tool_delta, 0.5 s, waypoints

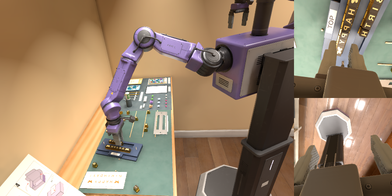R 540 230 1191, -1 100 0, 94 0 35, 94. L -213 630 682, 0 100 0, 23 0 97, 24. Base. Camera 729, -6 50 86, 99 11 0

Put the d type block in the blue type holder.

R504497501500500500500 L502499501500500500500 B552505623
